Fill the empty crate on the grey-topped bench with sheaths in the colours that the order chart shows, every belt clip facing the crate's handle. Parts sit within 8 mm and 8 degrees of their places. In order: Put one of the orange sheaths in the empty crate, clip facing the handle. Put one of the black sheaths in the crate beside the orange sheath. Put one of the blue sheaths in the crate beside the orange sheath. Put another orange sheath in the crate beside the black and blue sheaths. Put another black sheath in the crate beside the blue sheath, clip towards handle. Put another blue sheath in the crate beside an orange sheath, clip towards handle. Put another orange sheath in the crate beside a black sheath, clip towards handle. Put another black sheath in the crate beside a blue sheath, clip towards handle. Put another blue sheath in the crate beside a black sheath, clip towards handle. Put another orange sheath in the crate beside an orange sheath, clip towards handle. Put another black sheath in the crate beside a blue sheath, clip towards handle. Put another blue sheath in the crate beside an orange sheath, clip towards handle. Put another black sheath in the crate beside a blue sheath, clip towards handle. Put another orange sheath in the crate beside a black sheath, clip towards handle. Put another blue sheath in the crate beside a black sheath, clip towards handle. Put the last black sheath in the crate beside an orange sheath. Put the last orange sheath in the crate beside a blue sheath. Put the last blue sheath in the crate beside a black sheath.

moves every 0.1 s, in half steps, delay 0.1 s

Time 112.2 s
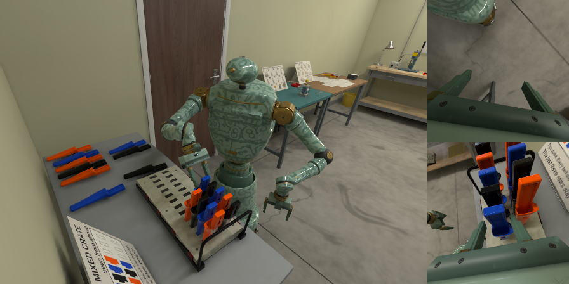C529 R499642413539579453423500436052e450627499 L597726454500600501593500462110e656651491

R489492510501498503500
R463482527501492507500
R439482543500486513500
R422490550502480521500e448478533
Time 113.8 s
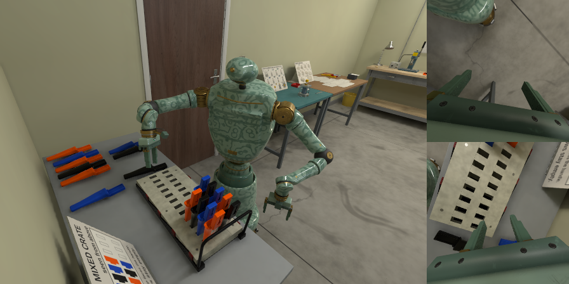C529 R437647447507596472482473405052e418612531 L597726454500600501593500462110e656650491

R411520545503476528500
R412520543503476528500
R411520545504476526500
R409522544504476526500
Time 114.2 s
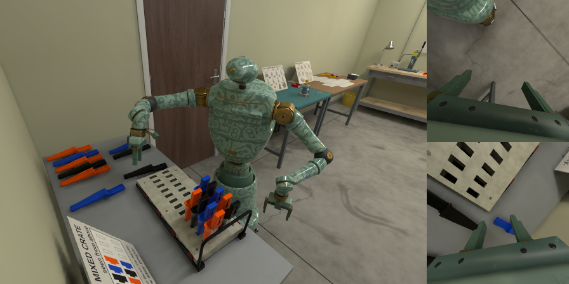C529 R417652457492596473506473404052e413610543 L597726454500600501593500462110e656651491

R410522543501476527500
R411524541501476527500
R413524542503476528500
R413524542504476526500
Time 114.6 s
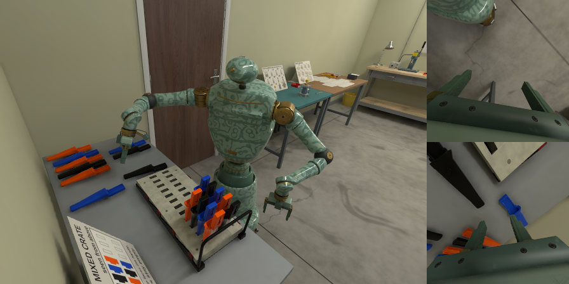C529 R397657466478593471529478407052e411609554 L597726454500600501593500462110e656651491

R411524541502474525500
R414526540501474527500
R414528540501476527500
R419530538502478525500
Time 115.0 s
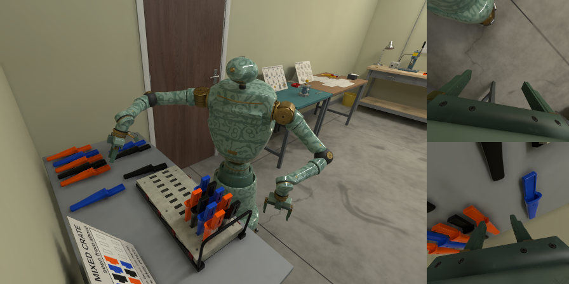C529 R377663475466588467550488414052e411610563 L597726454500600501593500462110e656651491

R429534531501480522500
R442536526501484518500
R463528518499490513500
R486510507499496506500
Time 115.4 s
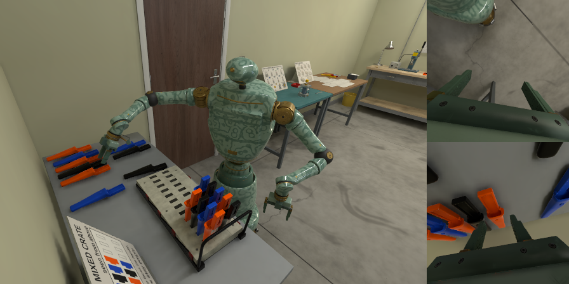C529 R361671482457582463564499424052e411611568 L597726454500600501593500462110e656651491

hold
hold
hold
R502500501
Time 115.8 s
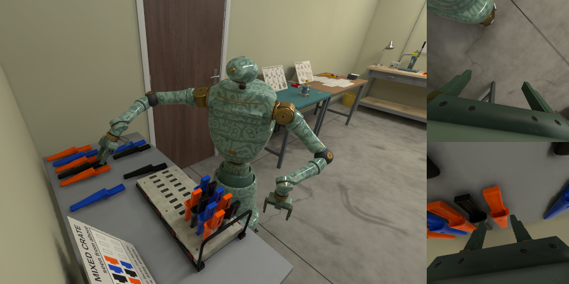C529 R359672483456581462566500425052e411612569 L597726454500600501593500462110e656651491

R502506501
R500536500
R501566498498498499500
R501562498
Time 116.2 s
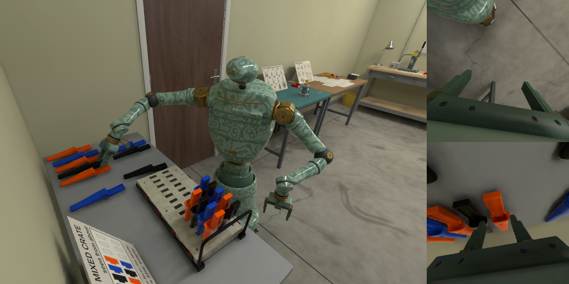C529 R359678483456581461566500425052e411613568 L597726454500600501593500462110e656651491

R499540502499500502492
R502520501
R502508501
hold
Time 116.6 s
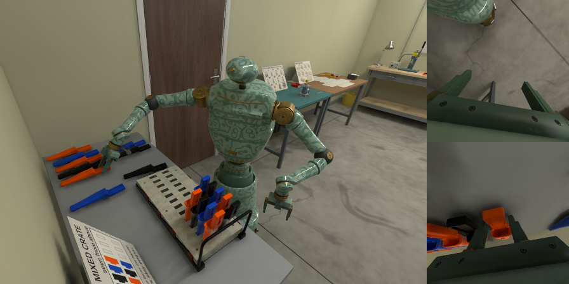C529 R359686482456580461566500425044e412617566 L597726454500600501593500462110e656651491

hold
R500500500500500500460
R500500500500500500460
R500500500500500500490
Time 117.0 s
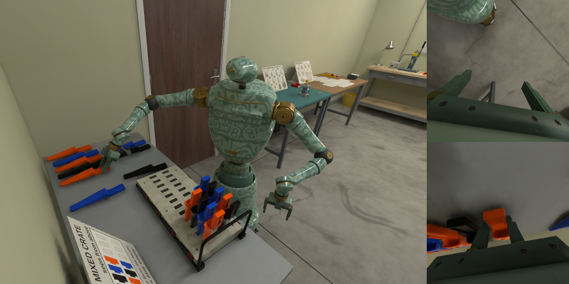C529 R359686482455580461566500425035e412617566 L597726454500600501593500462110e656651491

R500500500500500500490
R502494501501500498490
R502470501500504496500
R504442500499508493500
R516424494498514486500
R529418485497520477500
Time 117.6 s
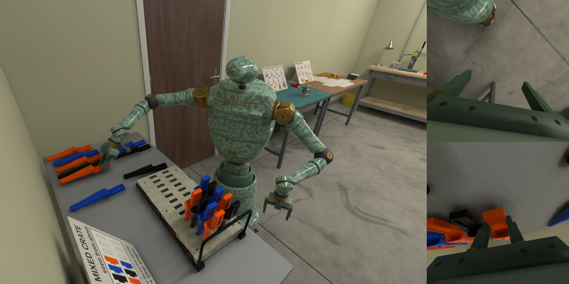C529 R359680482457582462564498423035e411615567 L597726454500600501593500462110e656651491

R545420474499524473500
R560428466499526473500
R574438454499526473500
R583448448499524473500
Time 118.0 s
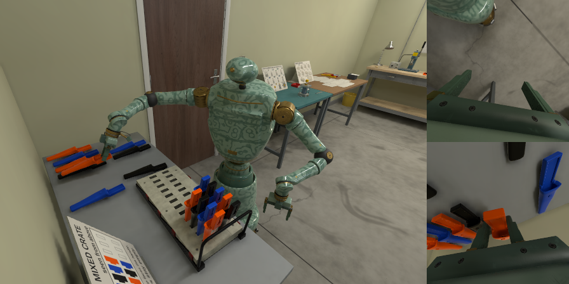C529 R369663477466588467548486413035e411610564 L597726454500600501593500462110e656651491

R587456445498524475500
R592460443496524474500
R593462441496522474500
R592464443498522475500
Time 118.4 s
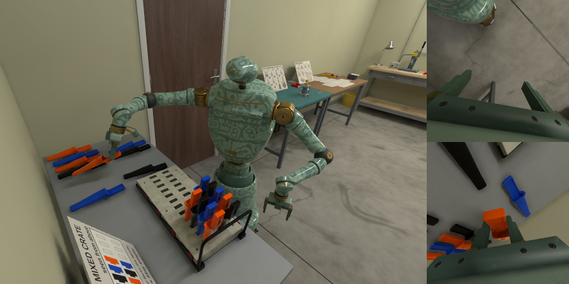C529 R388653466479593471527477406035e411608553 L597726454500600501593500462110e656651491

R592464443498524475500
R592464443498524475500
R589466444498522475500
R590466442496522474500
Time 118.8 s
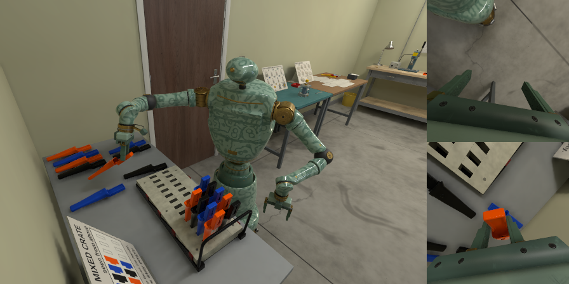C529 R408645453492596473504473404035e414607539 L597726454500600501593500462110e656651491

R592466443496524474500
R592466443498524475500
R591468440498524475500
R591470440496524476500
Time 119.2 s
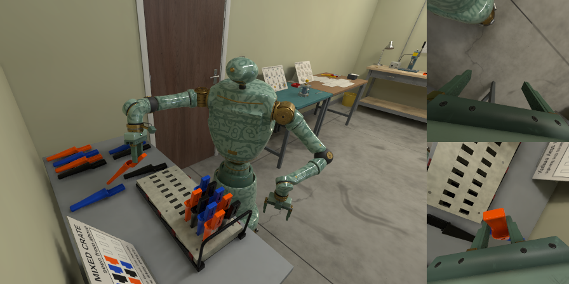C529 R429638440506596472481474405035e420605525 L597726454500600501593500462110e656651491

R593470441496524476500
R593472441496524474500
R594474439496524474500e550510444
R594476439496524474500e553514445
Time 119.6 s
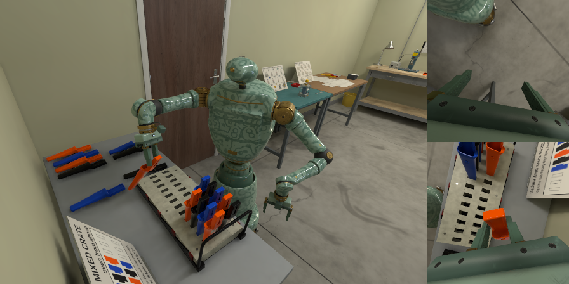C529 R449632426519593468459478412035e429604511 L597726454500600501593500462110e656651491

R594482439496524474500
R592484438496524474500
R586486442496524476500
R576490449496524476500
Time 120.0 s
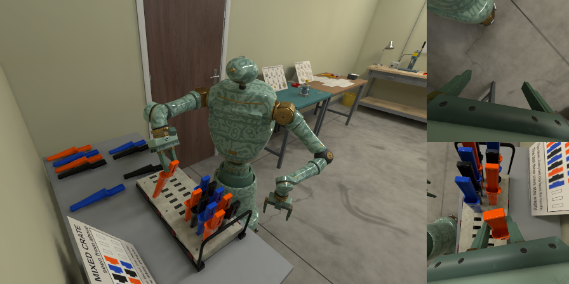C529 R470627413531588463440488421035e442606500 L597726454500600501593500462110e656651491

R560496459495526473500
R543502469496524476500
R521502483496514485500
R506500496498504495500
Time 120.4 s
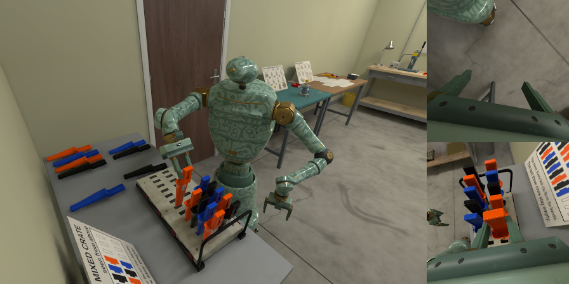C529 R484627403539580454425499434035e451610494 L597726454500600501593500462110e656651491

hold
hold
R508512493
R514526484501500503505
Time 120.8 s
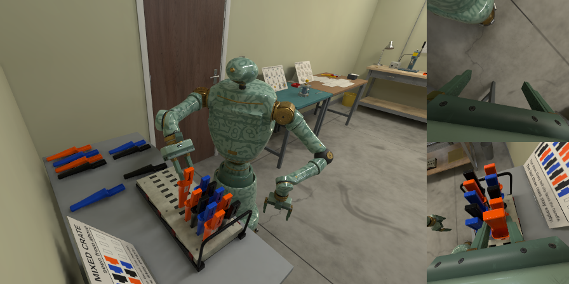C529 R485627403540579453423500436035e451611494 L597726454500600501593500462110e656651491

R510528487
R503522497
R498524504
R496528505
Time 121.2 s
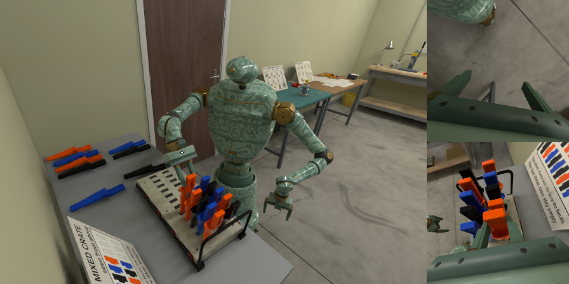C529 R487633400539580454423500436035e454613493 L597726454500600501593500462110e656651491

R495530506
R497532507e499530508
R498526505
R498520504
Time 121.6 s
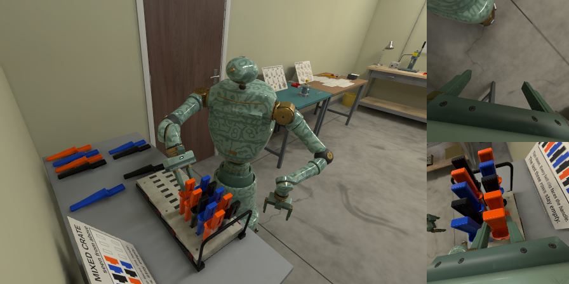C529 R486639401539579453423500436035e453618495 L597726454500600501593500462110e656651491

R498510504
hold
hold
hold
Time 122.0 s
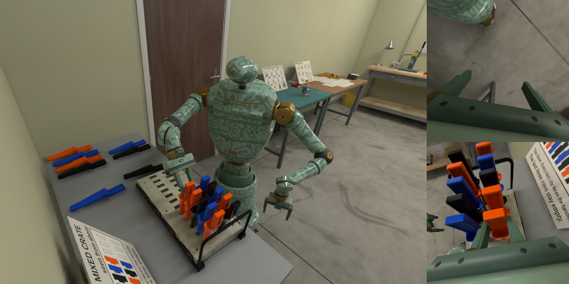C529 R486642402539579453423499436035e453620495 L597726454500600501593500462110e656651491

R499502502502500501517
hold
R500500500500500500500
hold
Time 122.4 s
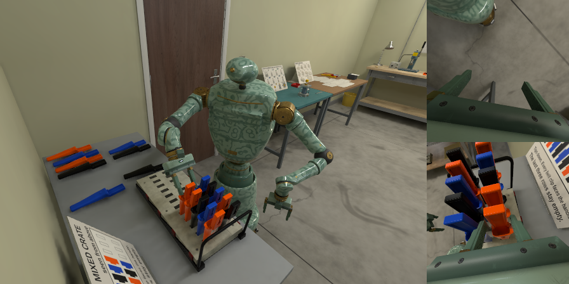C529 R486643402539580453423500436052e453620495 L597726454500600501593500462110e656651491

R488492512501498503500
R465482533501494507500
R440480550500488513500
R424490560502480521500
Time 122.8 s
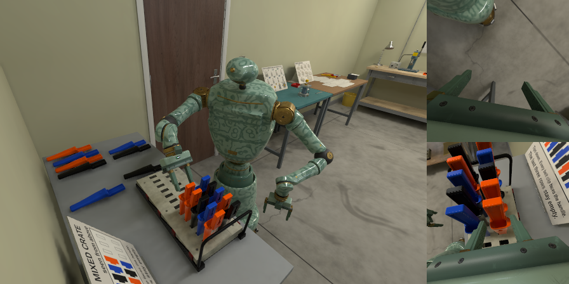C529 R481640406537581455426497433052e449620497 L597726454500600501593500462110e656651491

R418500564504476524500
R414506564504474526500
R411508565504474526500e447488548
R408512566504474526500
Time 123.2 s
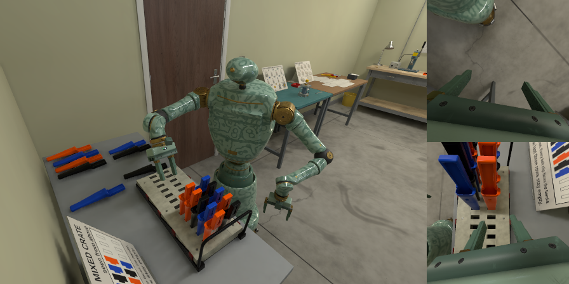C529 R462640420529588462440485421052e436616507 L597726454500600501593500462110e656651491

R411514565504474526500
R411516565504474526500
R409516564505474528500
R407518563505474528500
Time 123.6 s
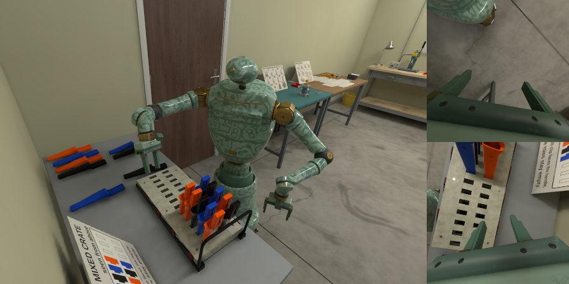C529 R442644434518593468461476411052e425613519 L597726454500600501593500462110e656651491

R410518562504476526500
R411518561504476526500
R409520560504474526500
R411520561504474526500e479500556
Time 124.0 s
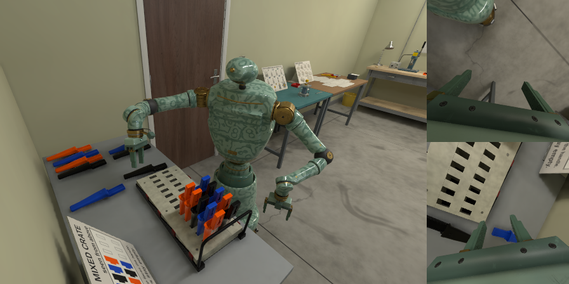C529 R422648447504596472484472405052e417610532 L597726454500600501593500462110e656651491

R411520561503476528500
R412520559503476528500
R412522559504476526500
R412522559504476526500
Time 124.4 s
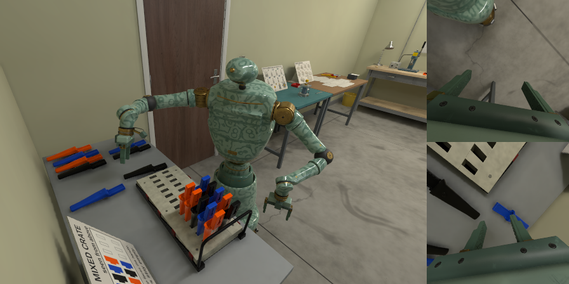C529 R402653460490596473509474404052e412610545 L597726454500600501593500462110e656651491

R410522558501476527500
R413524557501476527500
R413524557504476526500
R413526557503476528500
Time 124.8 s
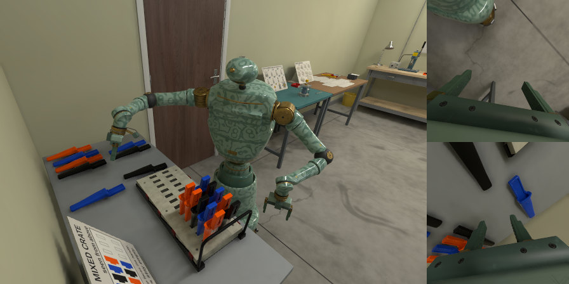C529 R382658473476593471532479408052e411610558 L597726454500600501593500462110e656651491

R413526555501476527500
R413526555501476527500
R416528554502476525500
R420530549502478525500
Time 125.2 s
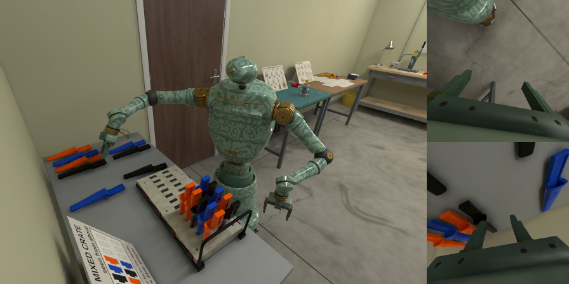C529 R362665485464587467552489416052e411610568 L597726454500600501593500462110e656651491

R432532544501480522500
R447534535501484518500
R465528524501490512500
R485512509
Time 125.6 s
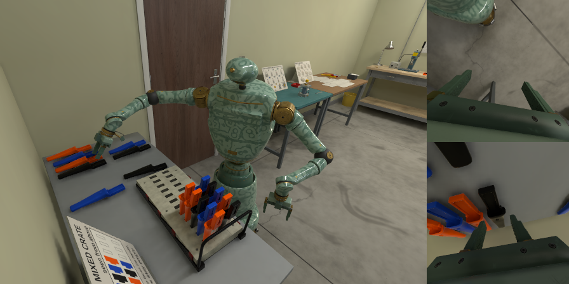C529 R348672494456581462565499424052e411611573 L597726454500600501593500462110e656651491

hold
hold
hold
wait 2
R503500499
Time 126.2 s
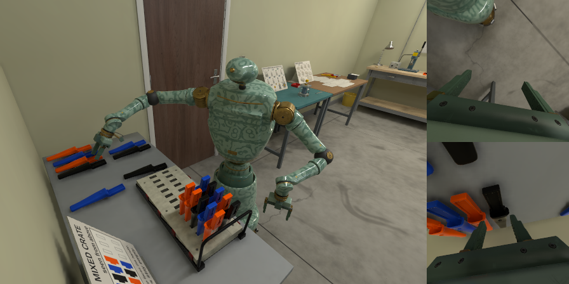C529 R347673494456581462565500424052e411611573 L597726454500600501593500462110e656651491

hold
hold
hold
R505532504500502500500
R509562509497504501500
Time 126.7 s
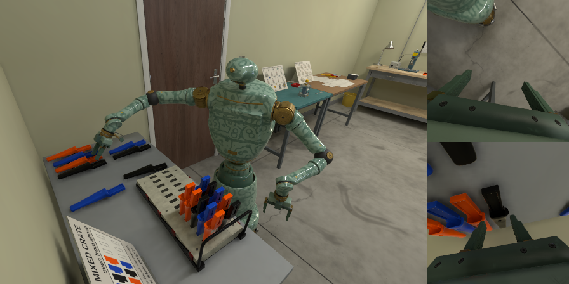C529 R347673494456581462565500424052e411611573 L597726454500600501593500462110e656651491

R507558508
R503538503500500500492
R501522503
R500510500
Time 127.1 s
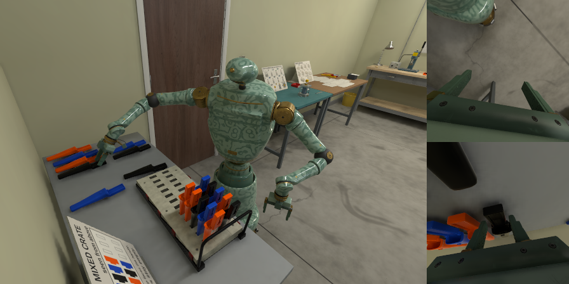C529 R348684495455581462564500423044e412615572 L597726454500600501593500462110e656651491

hold
hold
R501498503500500500460
R501498503500500500460
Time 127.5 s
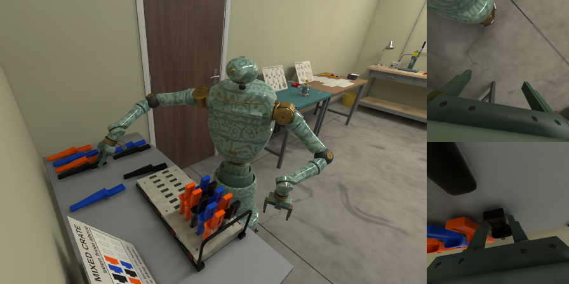C529 R348686495455581462564500423044e412616571 L597726454500600501593500462110e656651491

R500498500500500500490
R500498500500500500490
R500494500500500500490
R502470501499504497500
R507442499499508493500
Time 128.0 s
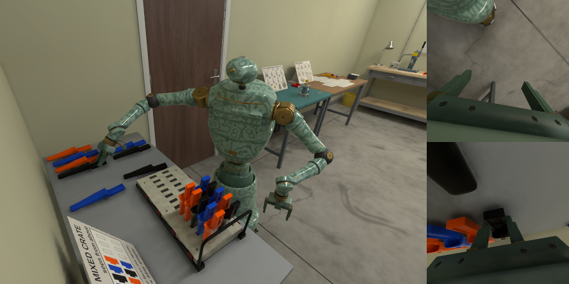C529 R348686495455581462564500423035e412615572 L597726454500600501593500462110e656651491

R519426493498514486500
R533418486497520477500
R552422478499524473500
R567430469499524473500
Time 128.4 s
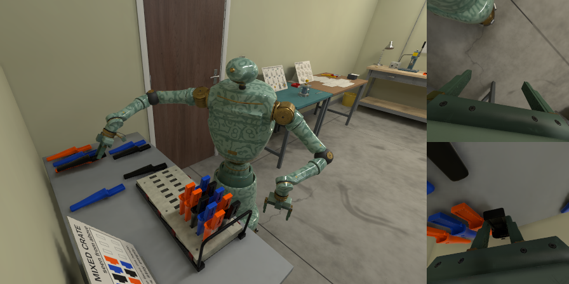C529 R352671493460585465555492417035e411610573 L597726454500600501593500462110e656651491

R580440459496524474500
R591452456498522475500
R593460455498522475500
R596464454498522475500
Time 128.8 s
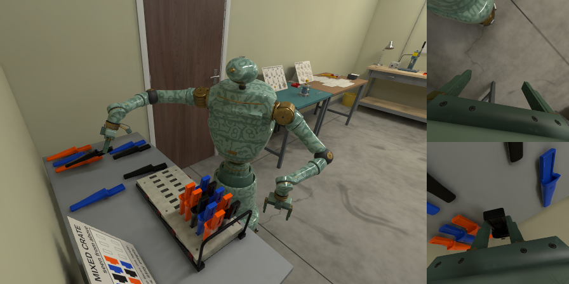C529 R369657486471591470537482409035e411608570 L597726454500600501593500462110e656651491

R599466453497520477500
R599468451497520477500
R599468453498522475500
R599468453498522475500
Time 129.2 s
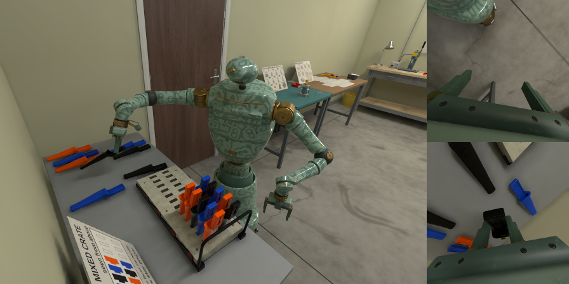C529 R390650475483595472517475405035e410608561 L597726454500600501593500462110e656651491

R599468451497520477500
R599468453497520477500
R598468454497522477500
R598470454497522477500
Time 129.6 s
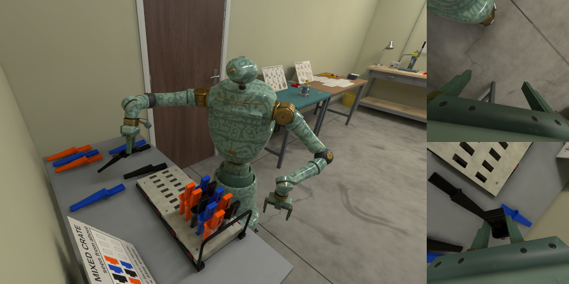C529 R412643465496596473496473404035e411608550 L597726454500600501593500462110e656651491

R597470452497520477500
R597472452497520477500
R599472453497520477500
R599472453496520476500
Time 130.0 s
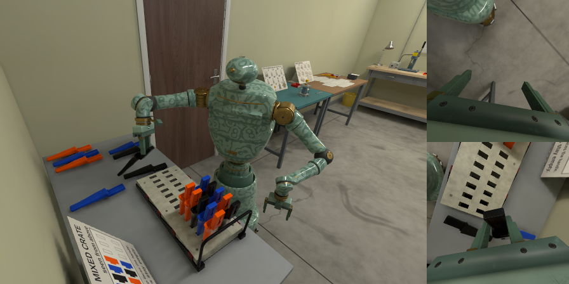C529 R434637454508596472476474407035e415608536 L597726454500600501593500462110e656651491

R598474450496522476500
R597476452497522477500
R598478450497522477500
R598480448496522476500
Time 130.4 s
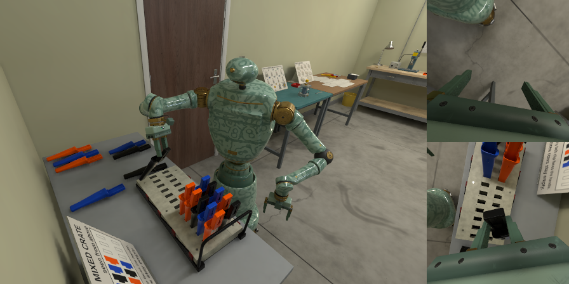C529 R456631443520593468456479413035e422610522 L597726454500600501593500462110e656651491

R598482448496522476500
R596486449496522476500
R589490448496522476500
R579492452496522476500e553530456
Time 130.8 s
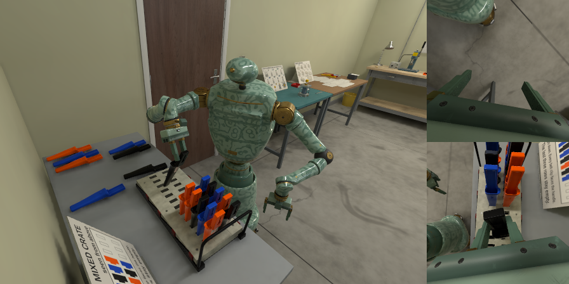C529 R478627432530587462438487422035e432613509 L597726454500600501593500462110e656651491

R558496458496524476500
R539502467496524476500
R519502482496514485500
hold
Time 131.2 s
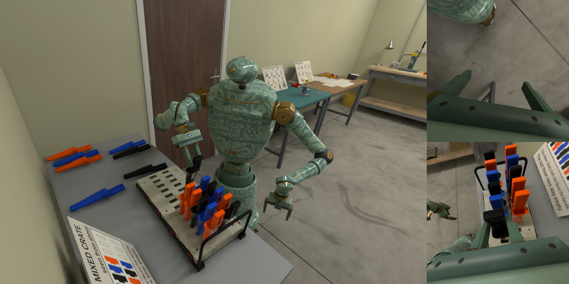C529 R492627422538580454424499435035e441620502 L597726454500600501593500462110e656651491

R499498502500500500500
hold
R500502500
R506514492
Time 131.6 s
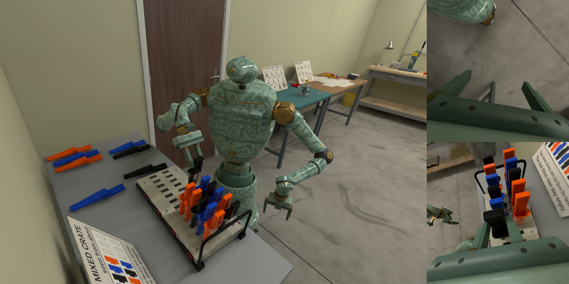C529 R492627422539579453423500436035e442621502 L597726454500600501593500462110e656651491

R511526485500500500505
R508526488
R502522496
R498522504
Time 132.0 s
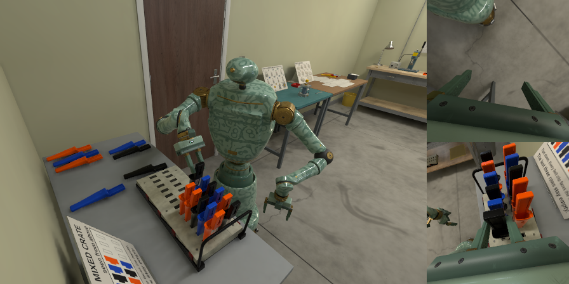C529 R494632419539579453423500436035e444623502 L597726454500600501593500462110e656651491

R498528505
R497532507
R497532507
R498526505
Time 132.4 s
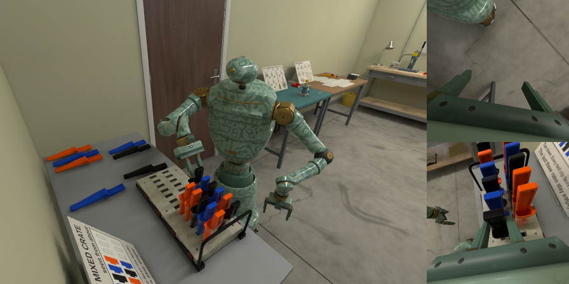C529 R493639420539579453423500436035e443627504 L597726454500600501593500462110e656651491

R498520504
hold
R497506501
R497506501
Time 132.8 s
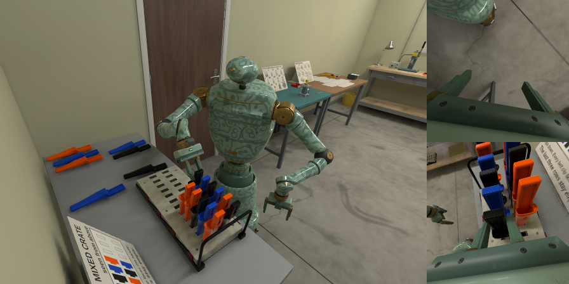C529 R493642421539579453423500436035e443630505 L597726454500600501593500462110e656651491

hold
R499506502500500500517
hold
hold
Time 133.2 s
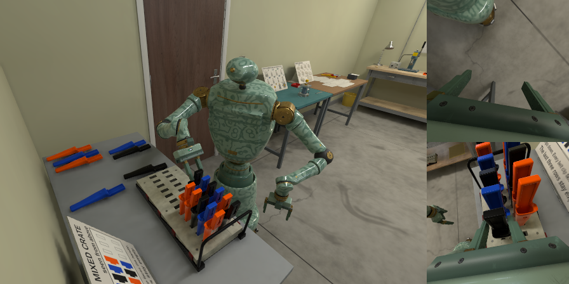C529 R493642421540579453423500436052e443630506 L597726454500600501593500462110e656651491

hold
R498496505501500503500
R477488522499496506500e483494512
R451480544500492509500e463488529
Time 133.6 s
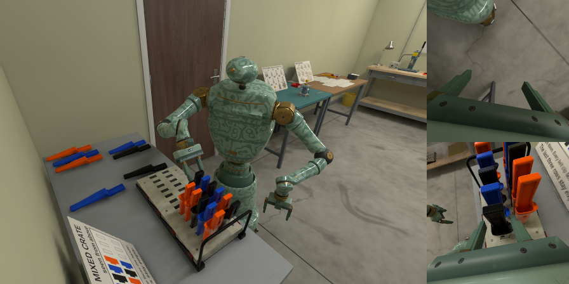C529 R492642422539579453423499436052e442630506 L597726454500600501593500462110e656651491

R432486562501486516500e446480541
R422494570503478521500e439474551
R419502573504476524500
R416506574504476526500
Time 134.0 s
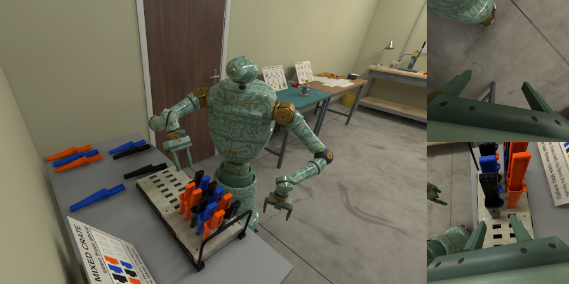C529 R476640435534584458433490427052e432627515 L597726454500600501593500462110e656651491

R415512576504476526500
R412514577504476524500
R412514577504476524500
R415514576504476526500
